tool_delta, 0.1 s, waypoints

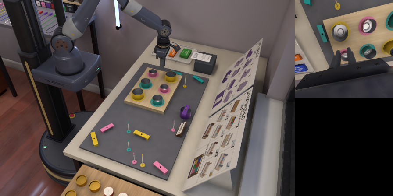R 84 855 1222, 0 100 0, -31 0 -95, 22. Base. Camera 971, 0 67 74, 100 0 0

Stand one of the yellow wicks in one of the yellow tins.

R573510484500501500500 B500499500
